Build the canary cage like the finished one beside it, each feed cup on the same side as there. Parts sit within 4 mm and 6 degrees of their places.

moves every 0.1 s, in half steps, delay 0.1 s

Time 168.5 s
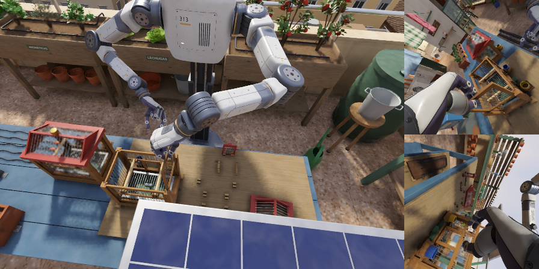C554 R452689398491543410600500490037t515521624i524573625m506573625r490541566l479539560e375643496 L479645334496598480600502491001t515462624i525447626m506446625r490457556l478458551e573611382

L500568500
L500576500t502484494i496510495
L500582500e500534508
L500582500
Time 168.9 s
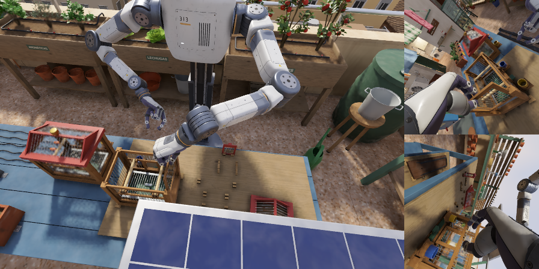C554 R452689398491543410600500490037t515521624i524573625m506573625r490541566l479539560e375643496 L479659334496598480600502491001t515462624i523447625m506446625r490457556l478458551e572619384

L500576500
L500568502
L500552500
L500538500t502488496i499507497m500504498
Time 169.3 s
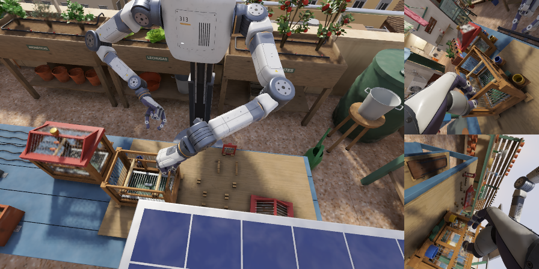C554 R452689398491543410600500490037t515521624i524573625m506573625r490541566l479539560e375643496 L479674334496598480600502491001t515462624i523446625m506446625r490457556l478458551e571625386

L498524500t501496499i500503499m500502499
L498516500t500501500i500499500m500499500
Lt500503500i500497500m500497500
L500504500t500505500i500495500m500495500
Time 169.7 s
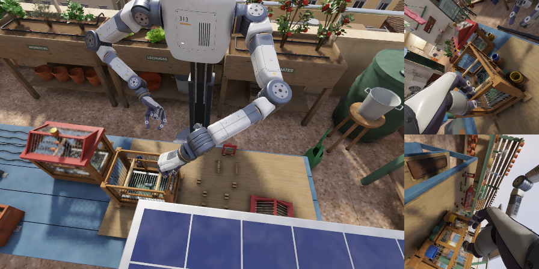C554 R452689398491543410600500490037t515521624i524573625m506573625r490541566l479539560e375643496 L479679334496598480600502491004t515464625i523445625m506444626r490457556l478458551e571627386

Lt500512500i500488500m500488500r500500503l501502504
Lt500509500m500490500r500501504l500501503
Lt500505500m500494500r500502507l501502505
Li501498500r500501504l500501503
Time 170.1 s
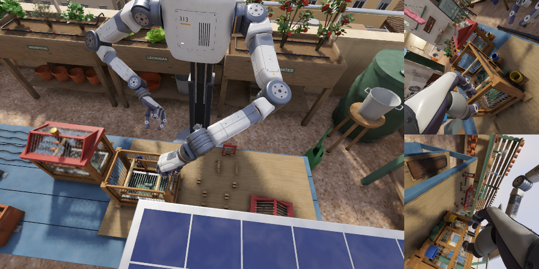C554 R452689398491543410600500490037t515521624i524573625m506573625r490541566l479539560e375643496 L479679334496598480600502491025t515474624i523434625m506433625r490458559l478459554e571627386

Lr500499503l500500503
Lr500500502l500500503
Rt500498501i499504501m500498499 Lr500501503l500500502
Rt500489502i498513502m499485490
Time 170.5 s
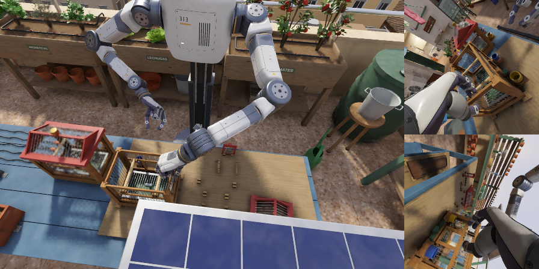C554 R452689398491543410600500490038t515520624i524574626m506573625r490541566l479539560e375643496 L479679334496598480600502491026t515474625i524433625m506433625r490459565l478460558e571627386

Rt500478501i496524501m499476474 Ll501500501
Rt500473498i495526497m500475460
Rt500479497i494517496m502488464
Ri495507497
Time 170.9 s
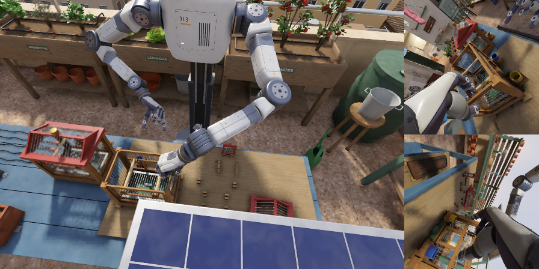C554 R452689398491543410600500490065t515492624i518601626m506544583r490541566l479539560e375643496 L479679334496598480600502491026t515474625i524433625m506433625r490460566l479460559e571627386

Rm500499491
Rm500499497
Rt500503501i500497500
R512502500t500511501i500489500
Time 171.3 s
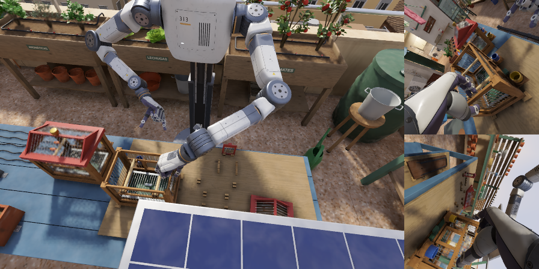C554 R452689398491543410600500490068t515489623i515600626m506543575r490541566l479539560e375643496 L479679334496598480600502491026t515474625i524433625m506433625r490460566l479460559e571627386

R528506501
R556512501t500512500i500493499 L500490502
R582516502t500511500i500491500 L502476502
R602520502t500513500i500488500 L506460502500498500500
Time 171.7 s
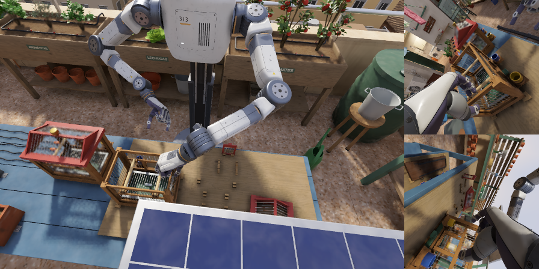C554 R462691398491543410599500490046t515504624i515587626m506543575r490541566l479539560e380651493 L479677334496598479600502491026t515474625i524433625m506433625r490460566l479460559e571627386

R612522504t500512500i500490500 L512452502502494502500t500503500i500496500m500496500
R614524504t500511500i500494500 L530462495504484506500t500508500i500491500m500491500e538480501
R614524504t500508500i500495500 L550482485506472510500
R614524504t500500499m500500499 L570504477508460514500
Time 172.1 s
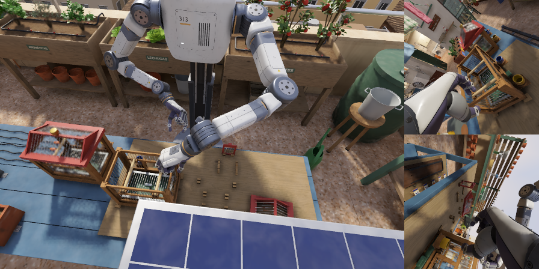C554 R485696399491543410599500490027t515518624i515576626m506543575r490541566l479539560e398668489 L485670333495598481600506502040t515481625i524425625m506425626r490460566l479460559e578623387

R612524502t500499500i500497500 L579516472510454516500
R612524504t500502500i500496499 L585524470512452518500
R612524504t501509499i501491498m500500498r500500498l500500498 L583524472512452518500
R612524504t500501500i500499500m500500501r500499500l500500499 L585524472510452518500
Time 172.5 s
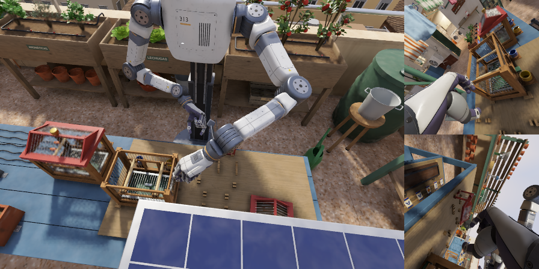C554 R508701399491543410599500490021t515521624i516570625m506543573r490541565l479539559e419679488 L501674328488598486592516535043t515482625i524424625m506424626r490460566l479460559e592627393

R612524504t499500501i499503501l500500501 L583522472510452516500e557506535
R612524504t499498501r500500501l500500501 L585524470510450516500
R610522504 L583522472510452516500
R602522502 L585524472510452518500
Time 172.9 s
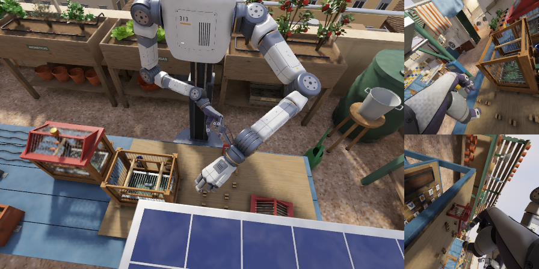C554 R530706400491543410599500490023t515520625i515573626m506543575r490540566l479539560e441683489 L518679322481597487573523565043t515482625i524424625m506424626r490460566l479460559e603629400

R590518502 L585522470510450518500
R566514503e558500491 L585524470510450518500
R542508503e528500485 L583524472510452516500
R520506500e510502484 L585524472510450516500
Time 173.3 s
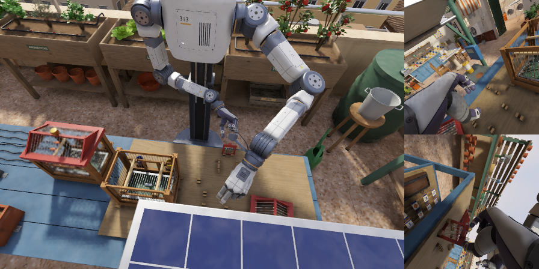C554 R545709401491543410599500490023t515520625i515573626m506543575r490540566l479539560e455683488 L535683316473595486543525587043t515482625i524424625m506424626r490460566l479460559e610632407

L581522472510452516500
L583524472510450518500
L585522472510450518500
L585524474510450516500
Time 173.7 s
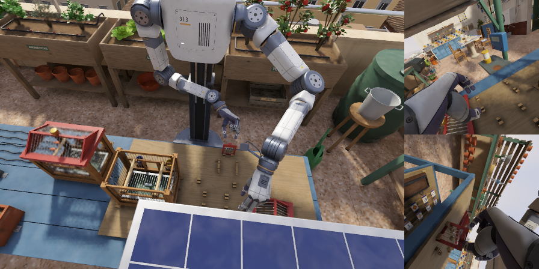C554 R546709401491543410599500490023t515520625i515573626m506543575r490540566l479539560e455683487 L551688311467593482508522597043t515482625i524424625m506424626r490460566l479460559e613636413

L585522472510452516500e502512512
L583524472512452518500e498512508
L583522472510450518500e496514506
L581524474510450516500
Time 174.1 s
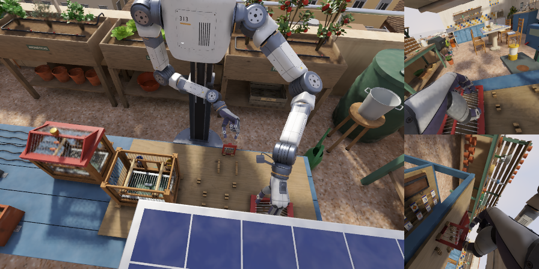C554 R546709401491543410600500490023t515520625i515573626m506543575r490540566l479539560e455683487 L568692305462590477473513595043t515482625i524424625m506424626r490460566l479460559e613639415

L581524474510452516500
L575522476510456516500
L564520479508462512500
L546512485506472508500
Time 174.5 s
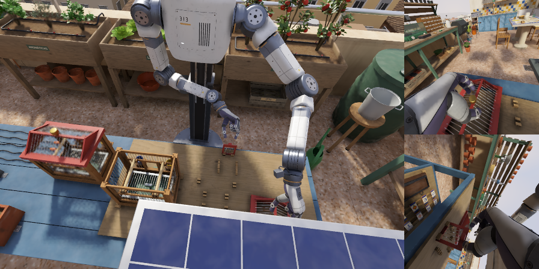C554 R546709401491543410600500490023t515520625i515573626m506543575r490540566l479539560e455683487 L583696300461587471444503583043t515482625i524424625m506424626r490460566l479460559e610641414

L530508489504480506500
L516504494
hold
hold
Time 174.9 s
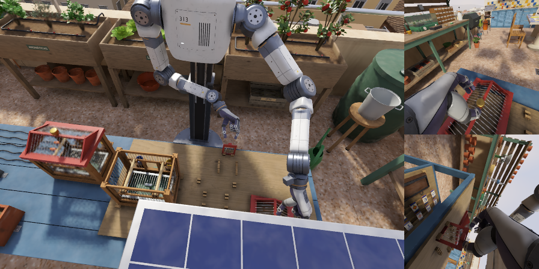C554 R546709401491543410600500490023t515520625i515573626m506543575r490540566l479539560e455683487 L588698299461587469437500578043t515482625i524424625m506424626r490460566l479460559e609642413

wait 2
R498506488e492502478
R499512474e487502456
R497516464e483502442
R497518462t500507500i500494500e485500444
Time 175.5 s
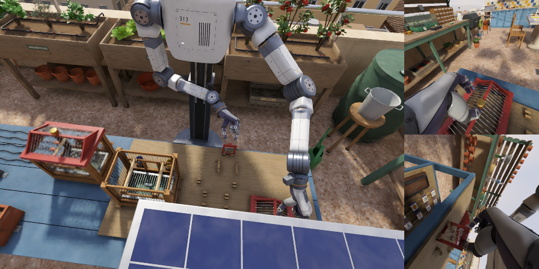C554 R545710398491543410600500490023t515520625i515573626m506543575r490540566l479539560e453683479 L588697299461587469437500578043t515482625i524424625m506424626r490460566l479460559e609642413

R497514470e491500460
R496510478t500507500i500493500
Rt500506500i500493500
R500502496t500505500i500493500
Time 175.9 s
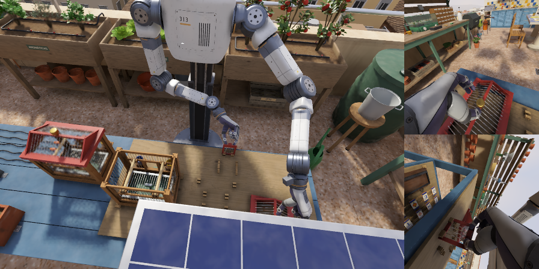C554 R545713392491543410599500490012t515528625i515566626m506543575r490540566l479539560e452683474 L587698299461587469437500578043t515482625i524424625m506424626r490460566l479460559e609642413

Rt500505500i501493500
Rt500505500i501493500
Rt501505498i501494498m500500499
Rt501510497i501490496m500500497r500500498l500500498
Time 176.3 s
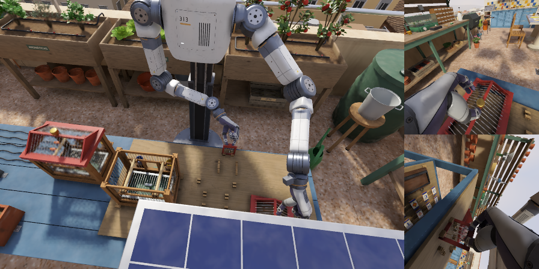C554 R545713392491543410600500490006t515531625i515561627m506543575r490540566l479539560e452683474 L588698299461587469437500578043t515482625i524424625m506424626r490460566l479460559e609642413

Rt502515495i503485494r500500497l501500497
Rt502516495m500500497r500500497
Ri502485495m500500497r500500497l501501497
Rm500500497r500500497
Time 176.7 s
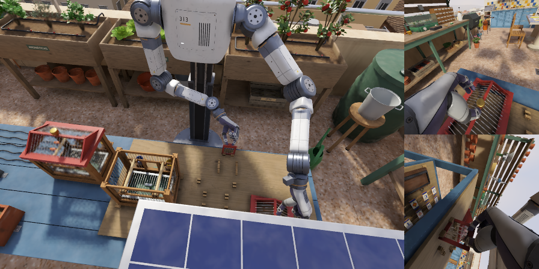C554 R545713392491543410600500490005t515532624i516560626m506543571r490540563l479539557e452683474 L588698299461587469437500578043t515482625i524424625m506424626r490460566l479460559e609642413

Rm500500497r500500497l500500498
R500494500m500500497r500500497l500500498
R500486500
R496474500m500500497r500501498l500501498
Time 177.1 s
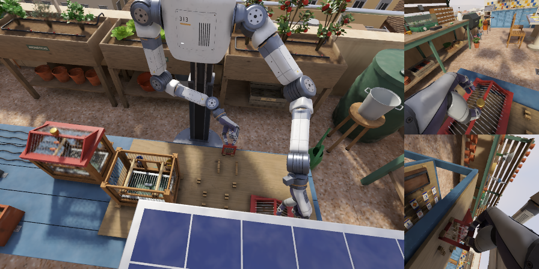C554 R545712392491543410600500490005t515532624i515560626m506544567r490540559l479540554e452683473 L588698299461587469437500578043t515482625i524424625m506424626r490460566l479460559e609642413

R486460498
R462454491500500498500m500500497r499501498l500501498
R432458485
R406464480500500496500
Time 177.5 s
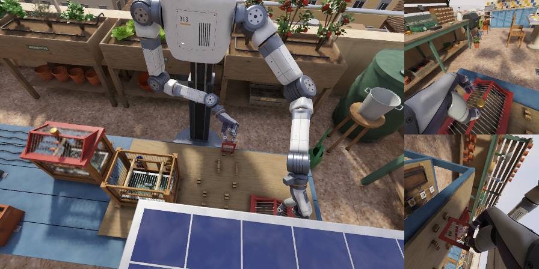C554 R540705391491543410600499490005t515532624i515560626m507544564r490541557l478541552e444683471 L588698299461587469437500578043t515482625i524424625m506424626r490460566l479460559e609642413

R392466478t501515495m500501499r500502499
R388468476500500496500
R390468476e392472484
R390468476498500496500e392464486
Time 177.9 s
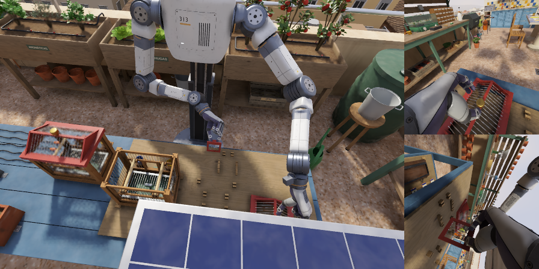C554 R518698386493544410599497491005t515532624i515560626m507545563r490543556l478541551e423679468 L587698299461587469437500578043t515482625i524424625m506424626r490460566l479460559e609642413

R390468476
R388468476500500496500 L500500500
R390468478
R390466476500500496500
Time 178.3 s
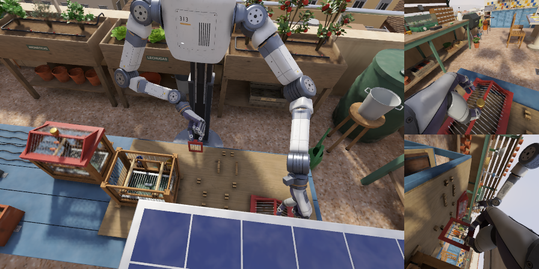C554 R496691381494544410599494491005t515532624i515560626m507545563r490543556l478541551e401670467 L588698299461587469437500578043t515482625i524424625m506424626r490460566l479460559e609642413

R390468476
R390468476500502496500
R388468476
R390468476498500496500
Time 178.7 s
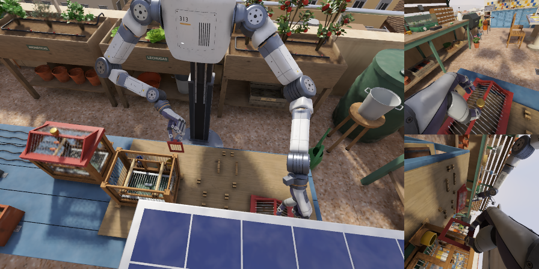C554 R474685376495544410599492491005t515532624i515560626m507545563r490543556l478541551e384656469 L588698299461587469437500578043t515482625i524424625m506424626r490460566l479460559e609642413

R395470474
R415478468500500498500
R443486459
R471496459
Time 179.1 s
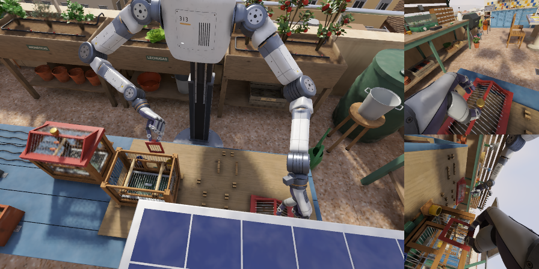C554 R455679371496544410599490491005t515532624i515560626m507545563r490543556l478541551e374642470 L587697299461587469437500578043t515482625i524424625m506424626r490460566l479460559e609642413

R491500466
R498502480
R500500492
hold
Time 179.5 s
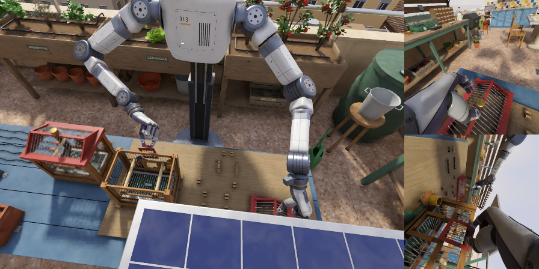C554 R452679364496544410599490491005t515532624i515560626m507545563r490543556l478541551e374641466 L588698298461587469437500578043t515482625i524424625m506424626r490460566l479460559e609642413

hold
hold
hold
hold
R502504496496502500500
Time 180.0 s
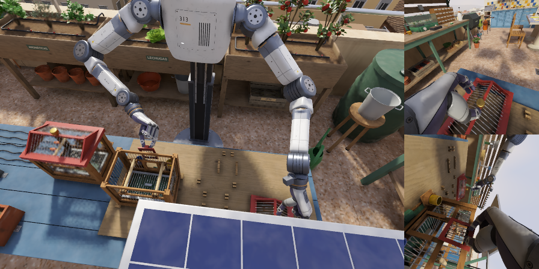C554 R452679364496544410599490491005t515532624i515560626m507545563r490543556l478541551e374641466 L588698298461587469437500578043t515482625i524424625m506424626r490460566l479460559e609642413

R502508494494502498500
R502512494492504498500
R500512492494504500500
R500512492
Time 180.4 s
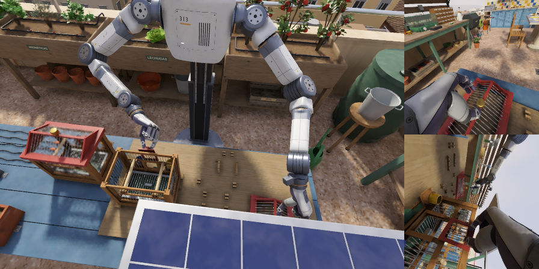C554 R453681363494540408599489489005t515532624i515560626m507545563r490543556l478541551e377647469 L588698299461587469437500578043t515482625i524424625m506424626r490460566l479460559e609642413

R498508494
R500510498
R500510500
R498508500
